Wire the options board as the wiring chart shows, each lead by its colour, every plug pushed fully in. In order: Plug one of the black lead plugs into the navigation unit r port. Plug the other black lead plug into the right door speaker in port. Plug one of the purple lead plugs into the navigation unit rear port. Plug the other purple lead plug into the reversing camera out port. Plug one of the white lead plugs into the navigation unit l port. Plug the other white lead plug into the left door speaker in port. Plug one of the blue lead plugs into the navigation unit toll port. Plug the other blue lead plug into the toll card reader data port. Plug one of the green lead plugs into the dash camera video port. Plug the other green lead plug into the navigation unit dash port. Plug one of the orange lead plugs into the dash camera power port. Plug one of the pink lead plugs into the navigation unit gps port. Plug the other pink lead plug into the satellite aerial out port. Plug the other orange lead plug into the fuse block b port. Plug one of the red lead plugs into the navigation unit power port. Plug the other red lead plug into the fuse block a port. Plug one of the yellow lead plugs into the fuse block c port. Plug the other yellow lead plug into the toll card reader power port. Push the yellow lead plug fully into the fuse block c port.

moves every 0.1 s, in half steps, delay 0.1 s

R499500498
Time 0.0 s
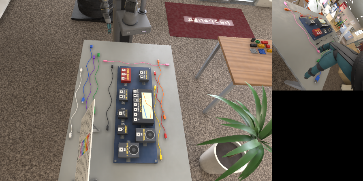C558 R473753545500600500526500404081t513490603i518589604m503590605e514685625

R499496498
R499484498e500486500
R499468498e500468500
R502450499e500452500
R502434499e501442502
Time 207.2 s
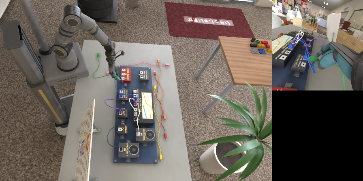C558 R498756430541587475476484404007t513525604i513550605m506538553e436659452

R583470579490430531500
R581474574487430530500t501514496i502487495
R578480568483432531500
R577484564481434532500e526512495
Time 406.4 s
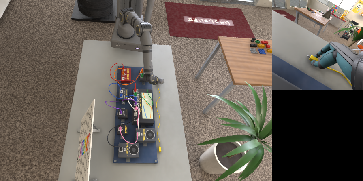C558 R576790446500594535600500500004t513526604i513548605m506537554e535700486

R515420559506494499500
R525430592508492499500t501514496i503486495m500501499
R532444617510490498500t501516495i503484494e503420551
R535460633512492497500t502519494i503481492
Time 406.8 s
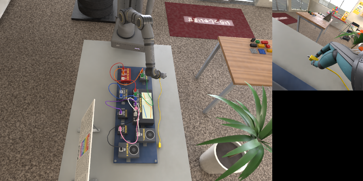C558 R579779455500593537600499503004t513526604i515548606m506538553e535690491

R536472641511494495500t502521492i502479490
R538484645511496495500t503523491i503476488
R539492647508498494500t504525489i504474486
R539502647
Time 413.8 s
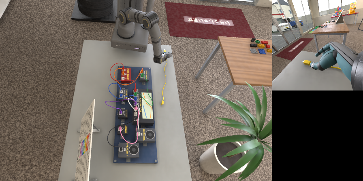C558 R597785522497558582600501504016t513519605i513559605m505537562e544689498

R493542549
R496530530
hold
hold
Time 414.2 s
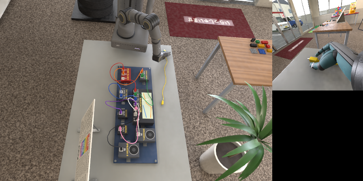C558 R597792530497559581600500503016t513519605i513559605m505537562e546692497

Rt500503500i500498500
Rt500505500i500496500
Rt500505500i500496500
Rt500505500i500495500
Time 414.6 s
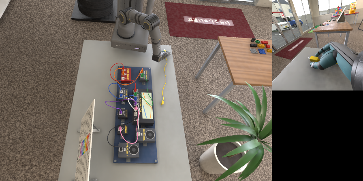C558 R597792530498559581600500503012t513522605i513557605m505537562e547693497

Rt500504500i500495500
Rt500504500i500495500
Rt499505500i500495500
Rt499505500i500495500
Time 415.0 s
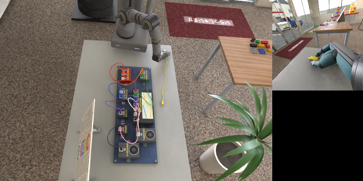C558 R597792530498559581600500503005t513526605i513551606m505537562e547693497

Rt500506498i501494498
Rt501515494i503485493m500500498
Rt503524489i505476488m500500497
Rt502523490i504479490
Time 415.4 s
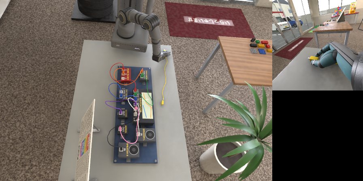C558 R597792530498559581600500503003t513528604i514549605m505537561e547693497

Rt501515495i502487495m500500497
Rt501511496i502490496
Rm500500497
hold
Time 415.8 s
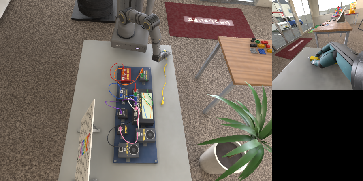C558 R597792530498559581600500503003t513528604i513550605m505537558e547693497

Rm500500497
hold
hold
R497472499m500500498
R497446499
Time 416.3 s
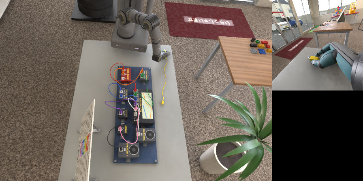C558 R597792530498559581600500503003t513528604i514550605m505537555e547693497

R497416493498500496500
R493400484492502492500
R488390457484504483500t502514495i502486495m500501499
R480386435472508475500t502516494i503484494
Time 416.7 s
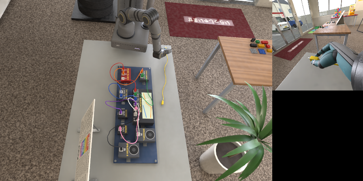C558 R596781529499560580600499502003t513528604i514550605m505537553e544685500

R473386414462510469500t502519493i503482492
R465388402454510466500t503521491i503479490
R458392396449510464500t503523490i501477488
R453398394443510464500t505524489i502476488
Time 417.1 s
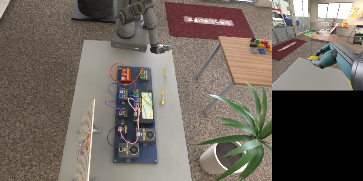C558 R593764516513574566599483499002t512529604i515549605m505538553e533670507

R449404394439510466500
R442408394434508470500
R438414394431508474500
R432420395431508478500
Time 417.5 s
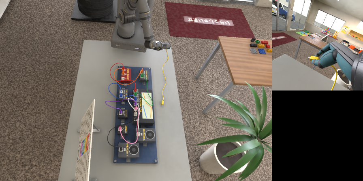C558 R586750499530587539594467502002t514529604i513549605m505538552e521660518

R425428395429508483500
R421436395429508488500
R412448395427506493500t501517493i503482492
R404458396429508498500t501510497i502489496
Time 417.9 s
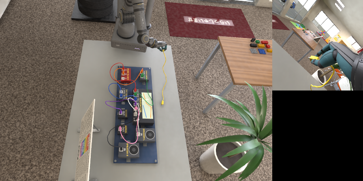C558 R576740483539592505591461512002t514529604i513549605m505538552e514656528

R395474400432508504500t500510497
R388486405436508509500t502511496i498487495
R381504413443506514500t502511496i500489496
R376516417449506518500
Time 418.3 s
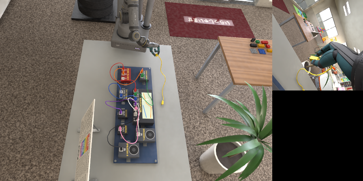C558 R563736469538589475592466520003t513528604i514550605m505538552e510654533

R371532426456508519500
R370544433463508521500t501514495i502487495
R370556444470508522500t502516494i503484494
R371564450477506521500t502519493i503482492
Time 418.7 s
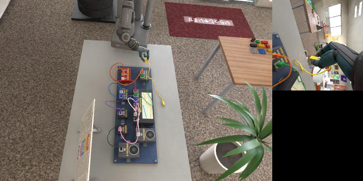C558 R541740455528582450595482524003t514528604i513550605m505538552e508655530

R372574458481506521500t502521492i504479491
R373580464487506519500t502523490i504477489
R379588475489506516500t503524489i505476488
R389592481495506513500t502524489e481540419
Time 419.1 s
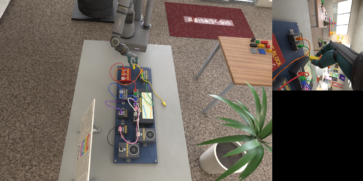C558 R524749449519579442597493522002t514529604i513549605m505538552e506657521

R410594490498506510500
R436592493
R462584497
R479574498499502503500t501521491i504479490
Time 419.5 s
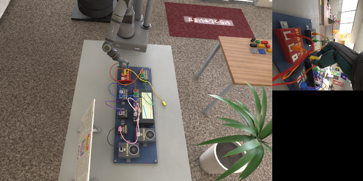C558 R509765447513579440598499520002t514529604i513549605m505538552e503663509

R491552500t501513495i503486494
Rt500510497i502489496
hold
hold
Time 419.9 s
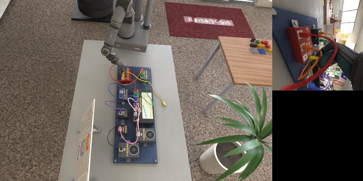C558 R507773447512579440598500519003t514528604i514550605m505538552e501668502

hold
hold
hold
hold
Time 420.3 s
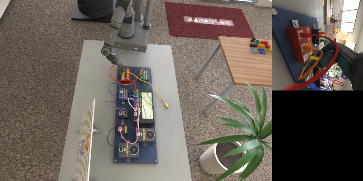C558 R507773447512579440598500519003t514528604i514550605m505538552e501669502

hold
hold
hold
hold
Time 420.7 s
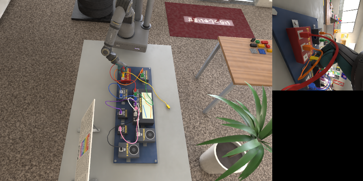C558 R507773447512579440598500519003t514528604i514550605m505538552e501669502

R500506500498500495500
R500510500494500492500
R498512501
R498512501
R500510500
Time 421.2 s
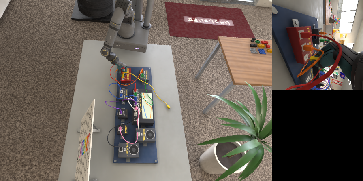C558 R507774447514577438598498519003t514528604i514550605m505538552e500670501

R500510500499500498500
R500510500
R498510501
hold
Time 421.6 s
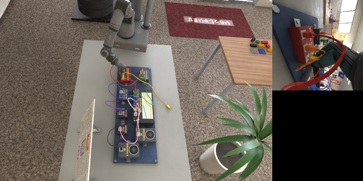C558 R507776447515577438598497519003t514528604i514550605m505538552e499671500

hold
Rt501513496i502487496
Rt502516494i503484494
Rt502518493i503482492
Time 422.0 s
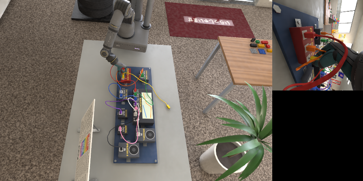C558 R507776447515577438598497519003t513528604i513550605m505538552e499672499

Rt503521492i503479491
Rt503523491i503477489
Rt503525489i504475487
Ri505474487
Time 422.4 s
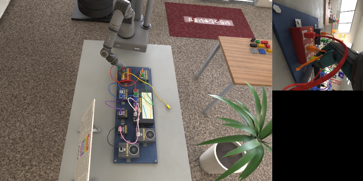C558 R507776447515577438598497519002t512529604i513549605m505538552e499672499

Rt504525488
hold
Rt505529486i506471484
R499504498t505531484i506468482
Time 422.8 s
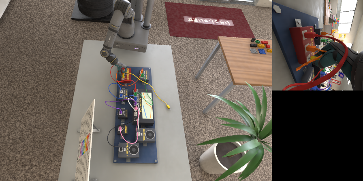C558 R507776447515577438598497519002t512530604i514550605m505538552e499672499

R497506499t505531483i506468481
R497508497t505532483i507468481
R494510496
R491510495
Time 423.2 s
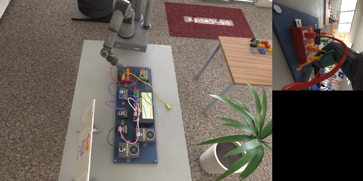C558 R507777447515577438598496519001t511530604i514550605m505538552e499672499

R491512495
R492512497
R492512497
hold
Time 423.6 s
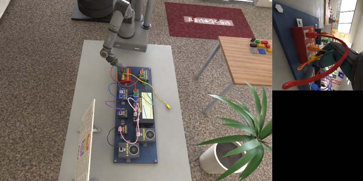C558 R507777447515577438598496520001t511530604i513550605m505538552e498673498

hold
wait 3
R494510496
R492512497
R490512498
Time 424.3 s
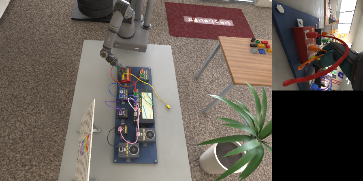C558 R507778447516576437598496520001t510531603i513550605m505538552e498673498

R488512497
R490512498
R494514501
R497514499
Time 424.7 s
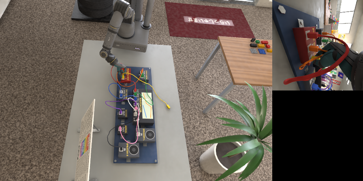C558 R506778447516576437598496520000t510532603i513551606m505538552e498673498

R498514496
R497510493
R494510492
R492512492
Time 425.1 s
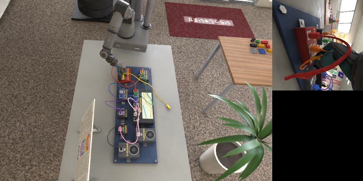C558 R506779447516576437598496519000t509532603i513551606m505538552e498674497

R489512496
hold
hold
hold
